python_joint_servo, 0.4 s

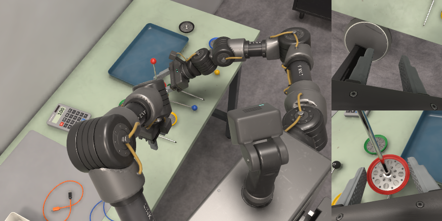R joints 67 59 -82 98 -23 -1 -105, 639 -275 927, 60 59 -54, 71 -71 0, 66. L joints 147 -7 -121 109 -33 42 -132, 392 -29 1129, -1 -1 -100, 28 -96 1, 42. Torso joints 729. Camera -100 374 2199, 42 -38 -83, -75 -66 -7
right.servo_j([1.170, 1.025, -1.438, 1.714, -0.402, -0.019, -1.836])
right.gripper.move(0.066)
left.servo_j([2.563, -0.114, -2.119, 1.902, -0.575, 0.732, -2.310])
left.gripper.move(0.042)
torso.move(0.729)

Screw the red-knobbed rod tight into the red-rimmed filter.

right.servo_j([1.178, 0.926, -1.396, 1.387, -0.381, -0.079, -1.764])
right.gripper.move(0.056)
